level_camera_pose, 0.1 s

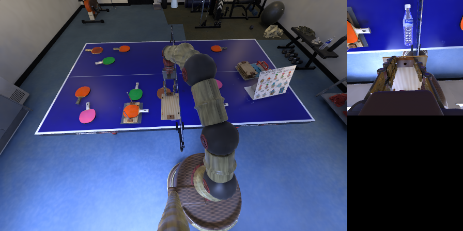R -25 695 600, 1 95 -31, 100 0 4, 49. Base. Head -3 60. Camera 1037, 0 87 49, 100 0 0
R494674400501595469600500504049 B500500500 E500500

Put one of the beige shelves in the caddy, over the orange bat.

R494674400501595469600501504040 B500506500
